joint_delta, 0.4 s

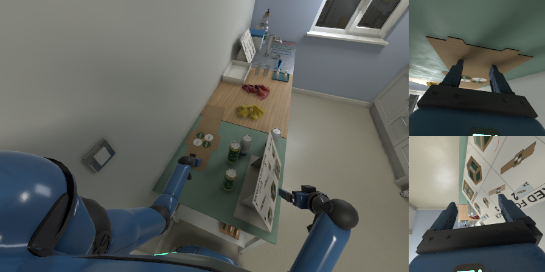R joints 18 -9 134 20 -94 -28, 450 -257 264, 55 17 -82, -30 95 0, 94. L joints 3 11 65 2 -39 -4, 620 240 20, 60 1 -80, -1 100 0, 60. Torso joints 816. Base. Camera 104 22 918, 62 19 -76, 29 -96 0

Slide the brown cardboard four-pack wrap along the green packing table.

R500500501500500500500 L524382652534436439500 B500500500
